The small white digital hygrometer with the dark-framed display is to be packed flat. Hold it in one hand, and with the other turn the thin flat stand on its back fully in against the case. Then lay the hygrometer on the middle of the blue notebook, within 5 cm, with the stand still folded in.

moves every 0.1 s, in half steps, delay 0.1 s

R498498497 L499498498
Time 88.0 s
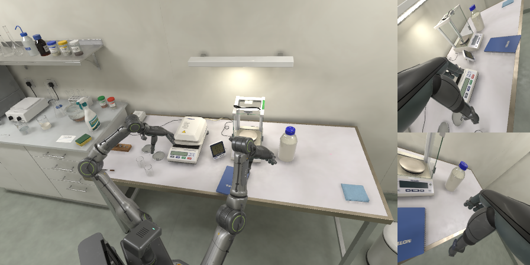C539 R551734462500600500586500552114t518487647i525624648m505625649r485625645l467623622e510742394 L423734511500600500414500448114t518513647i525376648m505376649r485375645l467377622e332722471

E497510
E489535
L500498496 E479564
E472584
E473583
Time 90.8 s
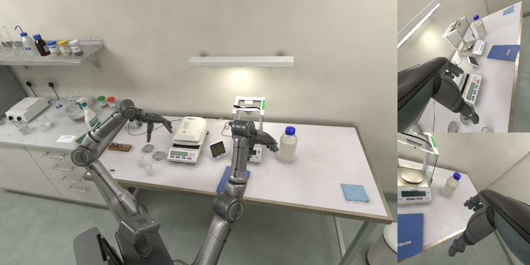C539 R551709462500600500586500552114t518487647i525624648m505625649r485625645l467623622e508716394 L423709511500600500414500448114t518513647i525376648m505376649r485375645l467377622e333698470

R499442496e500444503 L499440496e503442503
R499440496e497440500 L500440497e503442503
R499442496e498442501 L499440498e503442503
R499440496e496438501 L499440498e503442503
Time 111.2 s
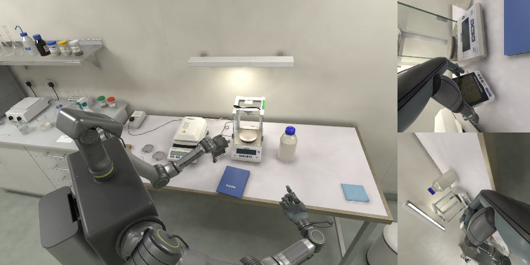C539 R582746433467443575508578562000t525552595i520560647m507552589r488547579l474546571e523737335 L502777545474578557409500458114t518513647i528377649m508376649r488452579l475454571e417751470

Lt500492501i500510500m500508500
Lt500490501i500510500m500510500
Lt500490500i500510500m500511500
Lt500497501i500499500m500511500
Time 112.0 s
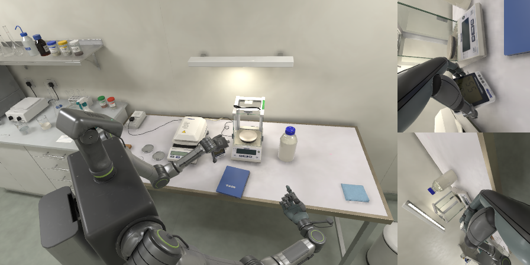C539 R582746433467443575508578562000t525552595i520560647m507552589r488547579l474546571e523737335 L502777545474578557409500458095t518503650i528390650m508389649r488452576l475453569e417751470

Lt502459500i499523499m499520498r500500497l501500497
Lr500500497l501500497
Lr500500497l500500497
Lr500499497l500500497
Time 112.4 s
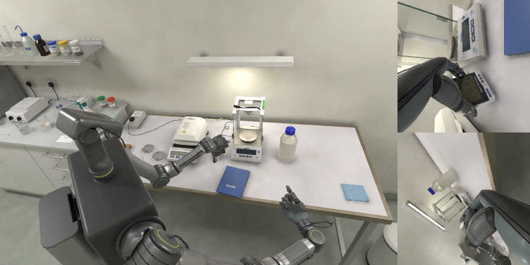C539 R582746433467443575508578562000t525552595i520560647m507552589r488547579l474546571e523737335 L502777545474578557409500458093t518501650i528390649m507389649r488452572l475453565e417751470

Lr500499497
Lr500499497l500499497
hold
R499498498 L500488497r500499498
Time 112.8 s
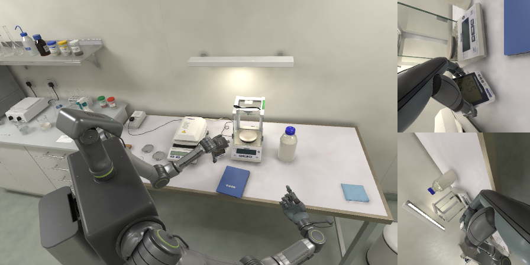C539 R582746433467443575508578562000t525552595i520560647m507552589r488547579l474546571e523737335 L502777545474578557409500458093t518501650i528390649m507389649r488451569l474452562e417751470

R500498500 L498474494l500499499
L497452487499500498500
L494430479r499498499l500499499
R497496500 L488408463491498495500
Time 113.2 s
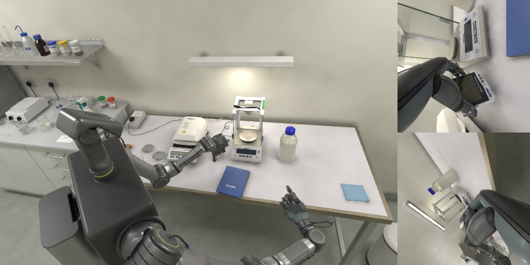C539 R583746433467443575508578562000t525552595i520560647m507552589r488547579l474546571e523736335 L502772543475578557409501459093t518501650i528390649m507389649r488450567l474451561e417751470

R497496500 L482392443483498488500
L478384425473496483500
L475382412465496479500
L488394409456494474500
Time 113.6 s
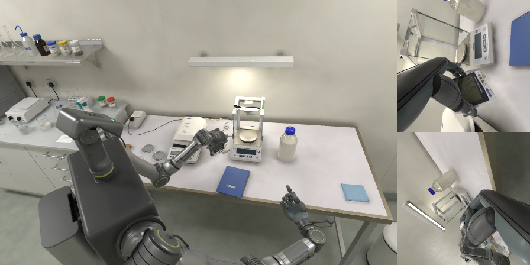C539 R583746433467443575508578562000t525552595i520560647m507552589r488547579l474546571e523736335 L500755533481586548410503457093t518501650i528390649m508389649r488449567l474450560e417750473

L511412414448492470500
L537434424442492467500t501462500i498524500r500499499
L554452433440492464500
L565464440437492463500
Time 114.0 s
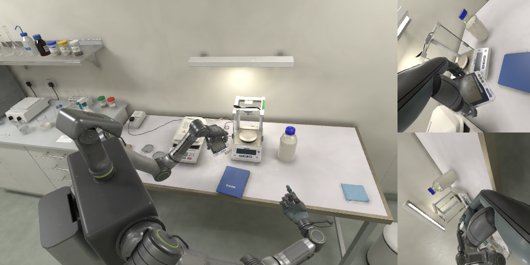C539 R583746433467443575508578562000t525552595i520560647m507552589r488547579l474546571e523736335 L504744519496598521412506452093t518501650i528390649m507390649r488449567l474450560e420745480

L569470442436492462500
R493498503 L572470442437492461500
R487498516 L572472442437492461500
R477498532498500501500 L572474442436492459500
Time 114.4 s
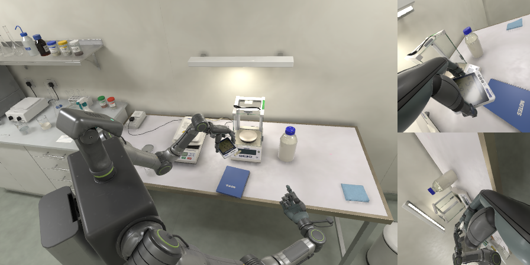C539 R582746434467443575508578562000t525552595i520560647m507552589r488547579l474546571e523736335 L517740509516598489416507447093t518501650i528390649m507390649r488448566l474450560e421741486

R466498550 L572476442436492459500
R453498569 L572478442436492459500
R441494586 L572480442438490458500
R431490596 L572480439439490459500
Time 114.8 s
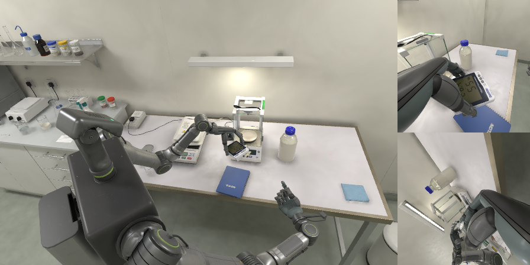C539 R576746444467443576508578562000t525552595i520560647m507552589r488547579l474546571e519738341 L529736498536584459419506441093t517501650i528390649m507390649r488448566l474450560e420741486

R426486603 L574482438439490459500
R430484598 L569484442440492461500
R437482587 L563486447446492464500
R447482571 L550490457456494471500
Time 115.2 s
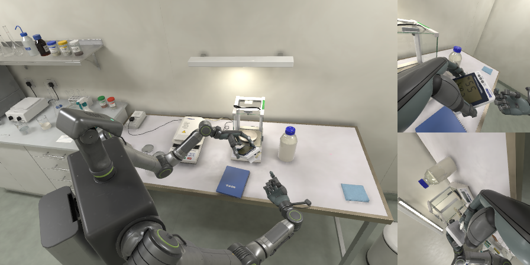C539 R565745459467443576508578562000t525552595i520560647m507552589r488547579l474546571e512740350 L541732488553558438423502436093t517501650i528390649m507390649r488448566l474450560e422745479

R457484555 L541490465466494476500
R469488535502500499500 L527492476476496483500
R484492518 L516494485
hold
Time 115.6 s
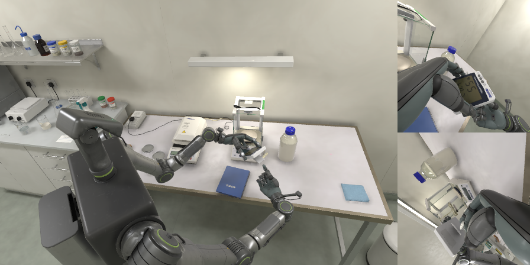C539 R560743467467443575508578562000t525552595i520560647m507552589r488547579l474546571e508741355 L547731484560541431424500435093t517501650i528390649m507390649r488448566l474450560e423746475

R497496500500500500500
L497498497500498500500
hold
R497498497
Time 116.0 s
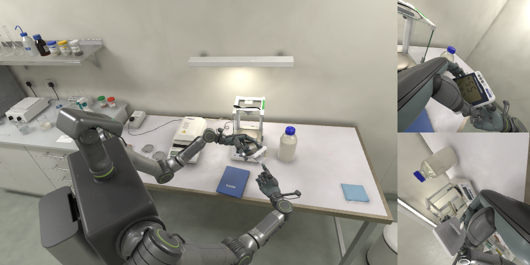C539 R560743467467443575508578562000t525552595i520560647m507552589r488547579l474546571e508741355 L548731484560541431425500434093t517501650i528390649m507390649r488448566l474450560e423747474

Lt502463501m500520498
hold
hold
L500496497
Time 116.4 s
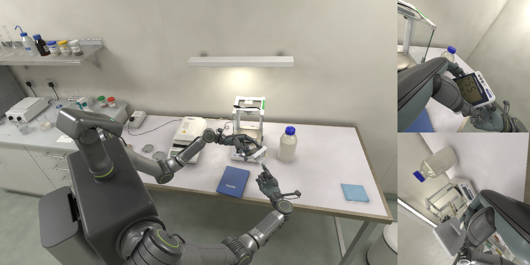C539 R560743467467443575508578562000t525552595i520560647m507552589r488547579l474546571e508741355 L547731484560541432425500434093t517502650i528391649m507390649r488448566l474450560e423747474

R499498496 L501496494
hold
hold
hold
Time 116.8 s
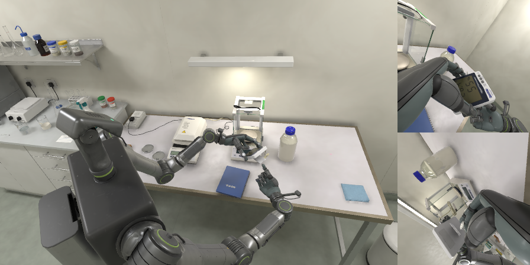C539 R560743467467443575508578562000t525552595i520560647m507552589r488547579l474546571e508741355 L548731483560541432425500434093t517502650i528391649m507390649r488448566l474450560e423747474

L499498498
hold
hold
hold
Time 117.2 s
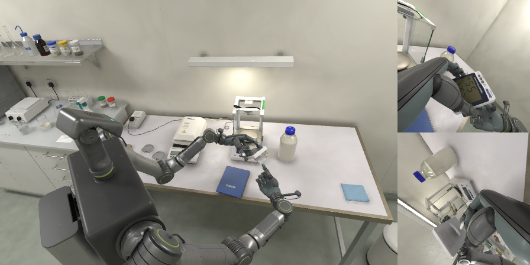C539 R560743467467443575508578562000t525552595i520560647m507552589r488547579l474546571e508741355 L548731483560541431425500434093t517502650i528391649m507390649r488448566l474450560e423747474

R494488502
R489480509
R483466517
R476456522
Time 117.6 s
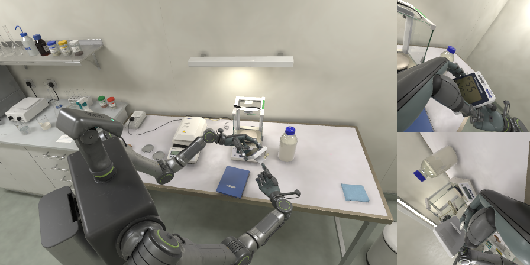C539 R559741468467443575508578562000t525552595i520560647m507552589r488547579l474546571e507741356 L548731483560541432425500434093t517502650i528391649m507390649r488448566l474450560e423747474

R473452524
R472452525
R476460522
R483468517i497498501
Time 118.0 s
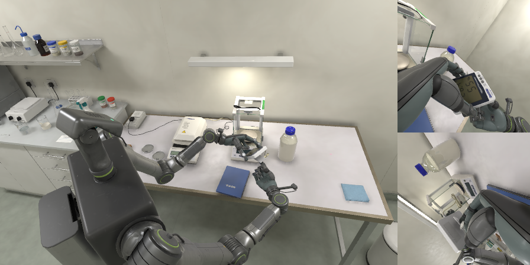C539 R555734473467443575508578562000t525552595i520560647m507552589r488547579l474546571e504742358 L548731483560541431425500434093t517502650i528391649m507390649r488448566l474450560e423747474

R488474510i498497501
R489478509 Lt503463501
Ri499497499
Ri499499499
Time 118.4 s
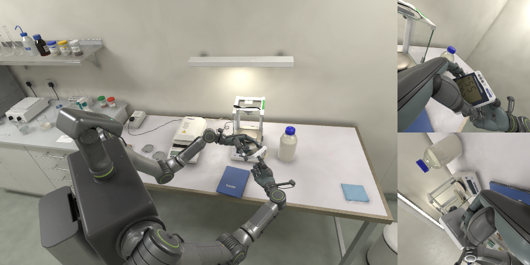C539 R554731474467443576508578562000t525552595i520558648m507552589r488547579l474546571e503742359 L548731483560541431425500434093t518502650i528391649m507390649r488448566l474450560e423747474

Ri499499499
Ri499501500
Ri500497499
Ri499502501
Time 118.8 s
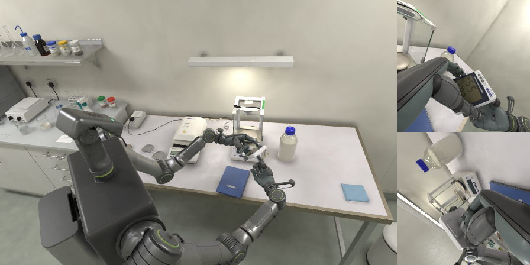C539 R554731474467443576508578562000t525552595i520558648m507552589r488547579l474546571e503742360 L548730483560540431425500434093t519502650i528391649m507391649r488448566l474450560e423747474

Ri501494498
Ri501497499 Lt500463501
R501502494i501495498
R510518484i501495498
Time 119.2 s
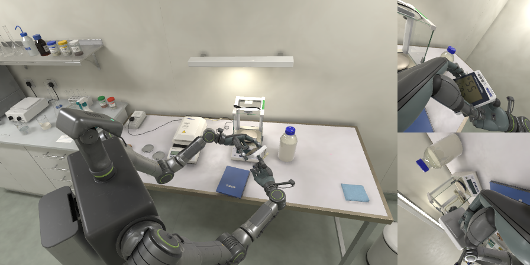C539 R554731474467443576508578562000t525552595i521556648m507552589r488547579l474546571e503742360 L548730483561540431425500434093t519502650i528391649m507391649r488448566l474450560e423747474

R530534463 L499504498504504502500
R549548440 L497508500508508504500
R567544418i499503502 L494516505515514506500
R580528405i499505502 L491526508522518508500
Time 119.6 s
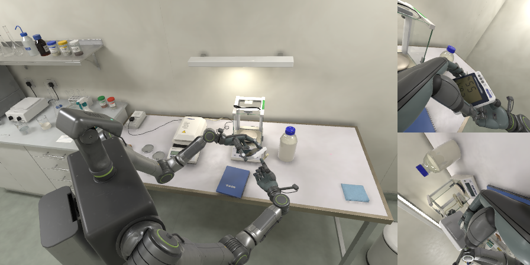C539 R560738467467443575508578562000t525552595i521553646m507552589r488547579l474546571e508741355 L547732484557544431423501436093t517502650i528391649m507390649r488448566l474450560e424746475

R586510397 L489538512533526512500
R588500396 L486548514540532514500
R579498403 L484556515545538518500
R564498420i500499500 L483560517546540519500
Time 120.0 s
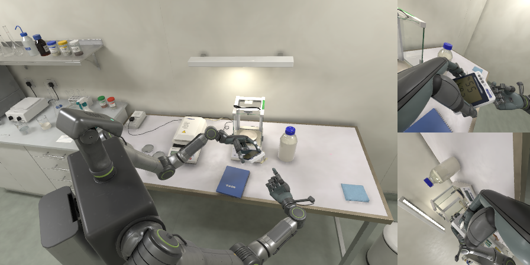C539 R574739452467443575508578562000t525552595i521557648m507552589r488547579l474546571e517738345 L545741486543561433414506450093t517502650i528391649m507390649r488448566l474450560e425743480

R543496445 L484560515549540520500
R523496468i500501500 L483562517549540520500
R507496487i500501500 L481564515549540520500
L479568512549540520500
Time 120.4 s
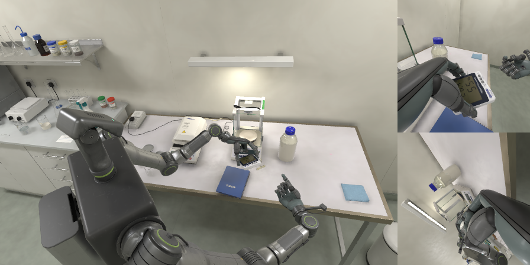C539 R580739445467443575508578562000t525552596i521555647m507552589r488547579l474546571e522736341 L542752489521581445404507472093t517502650i528391649m507390649r488448566l474450560e430739482

L471576508542534517500
Ri500502501 L457588504530524512500
L443596500516514507500
L434600494
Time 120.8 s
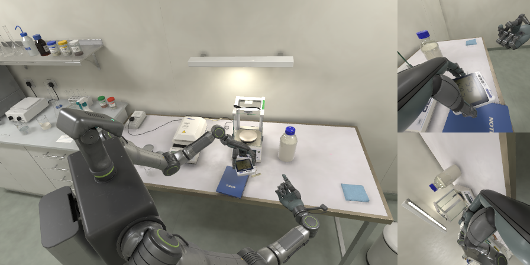C539 R580739445467443575508578562000t525552596i521555648m507552589r488547579l474546571e522736341 L535766491507591459401503489093t517502650i528391649m507390649r488448566l474450560e430740480

L433590493
Ri499501500 L434578491
L443560492
L452546495
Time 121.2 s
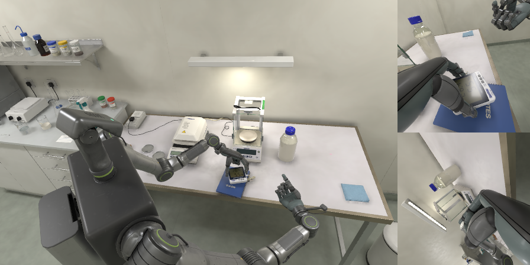C539 R580739445467443575508578562000t525552596i521555647m507552589r488547579l474546571e522736341 L525780490506591460401502490093t517502650i528391649m507390649r488448566l474450560e420747476

L466530496
L480516498
Ri500502501
hold
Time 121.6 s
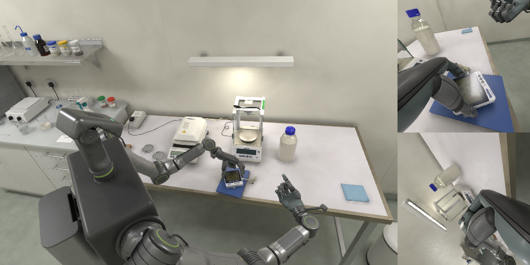C539 R580739445467443575508578562000t525552596i521555647m507552589r488547579l474546571e522736341 L521784490506591460401502490093t517502650i528391649m507390649r488448566l474450560e416749475

Lt502464501i499524500m499519499
hold
hold
hold
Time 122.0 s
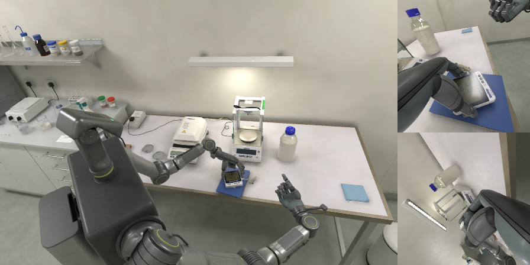C539 R580739445467443575508578562000t525552595i521557648m507552589r488547579l474546571e522736341 L521784490506591460401502490093t517502649i528391650m507391650r488448566l474450560e416749475

hold
L497496500
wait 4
L499500498
L497502500500498500500
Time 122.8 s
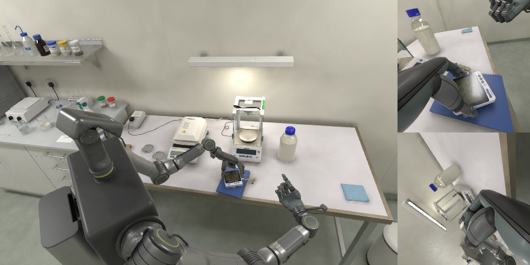C539 R580739445467443575508578562000t525552595i521557648m507552589r488547579l474546571e522736341 L521784490506591460401502490093t517502649i528391650m507391650r488448566l474450560e416749475

L497506500
L497508500
L499510498
L499510498
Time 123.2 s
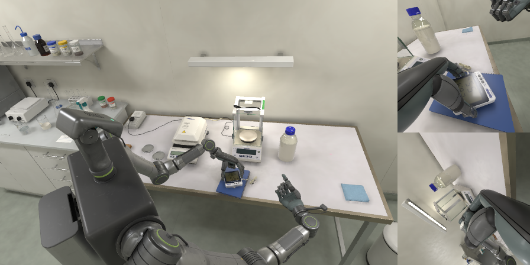C539 R580739445467443575508578562000t525552595i521557648m507552589r488547579l474546571e522736341 L521785490507591460401502489093t517502649i528391650m507391650r488448566l474450560e416749475

L499498498
hold
L499496498
hold
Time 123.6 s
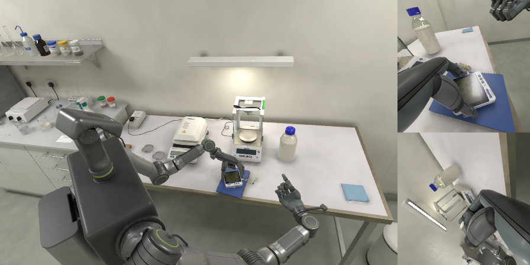C539 R580739445467443575508578562000t525552595i521557648m507552589r488547579l474546571e522736341 L521785490507591460401503489093t517503649i528392650m507391650r488448566l474450560e416749474

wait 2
Lt502465501i498522499m500517498
Lt501484502i499511501m500508500
Lt500501500i501500500m500500501
Li500499500m500499500
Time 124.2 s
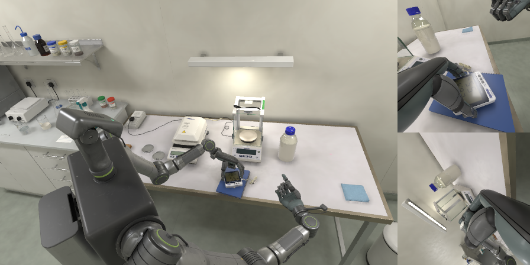C539 R580739445467443575508578562000t525552595i521557648m507552589r488547579l474546571e522736341 L521785490507591460401502489094t518503649i528391650m507391650r488448566l474450560e416749475

Li500499500m500499500
Lt500499500i500499500
Li500499500m500499500
Lt501502500i500496500m500496500
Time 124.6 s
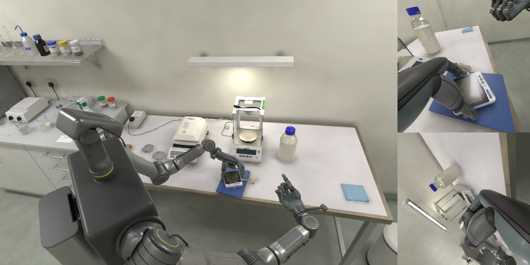C539 R580739445467443575508578562000t525552595i521557648m507552589r488547579l474546571e522736341 L521785490507591460401502489099t517506649i528389650m507389650r488448566l474450560e416749475

Lm500495500
Lt500502500i500498500m500497500
Lt500503499i500495500m500496499r500503503l501502504
Li500495500m500495499r500501504l500502504
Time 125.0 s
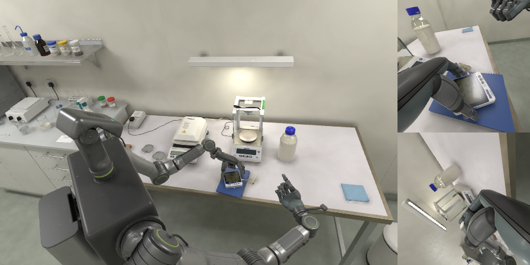C539 R580739445467443575508578562000t525552595i521557648m507552589r488547579l474546571e522736341 L521785490507591460401502489105t518508648i528385650m507384650r488449566l474450560e416749475

Lr500502508l501502507
L497490497i500499500r500501505
L497478497t500500501
L496458498r500500502l500500502
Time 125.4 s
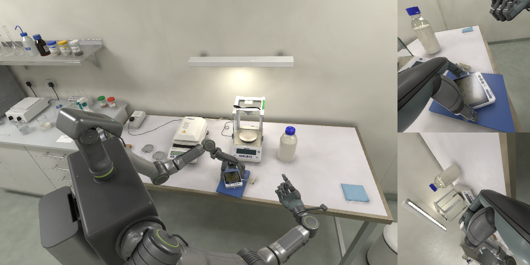C539 R580739445467443575508578562000t525552595i521557648m507552589r488547579l474546571e522736341 L521785490507591460401502489112t518510648i528380650m507380649r488451574l474453567e416749475

L496440498r500500502l500500502
L486418496r500500502l500500502
L472404491r500500502l501500502
L456394487r500500502
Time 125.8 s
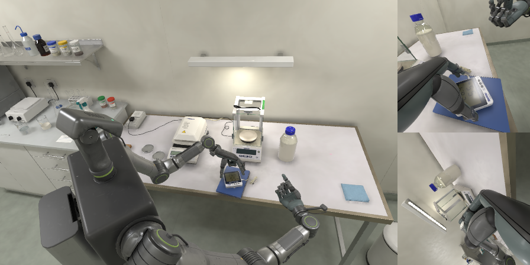C539 R580739445467443575508578562000t525552595i521557648m507552589r488547579l474546571e522736341 L520775489507591460401502489111t518509648i528380650m507380649r488451576l474453570e415748477

L445390483r500501502
L442398482
L448408483
L457426485
